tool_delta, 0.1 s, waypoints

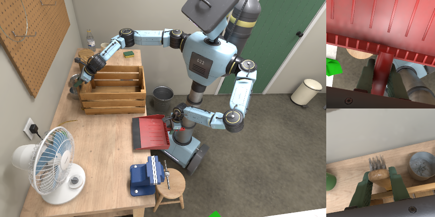R -447 763 872, -70 71 -8, -13 -1 99, 30. L 158 976 715, -14 99 -2, -15 0 99, 22. Camera 1851, 8 73 68, 99 -11 0

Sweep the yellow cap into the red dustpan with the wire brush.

R499457499499498500471 L447513504500498500478
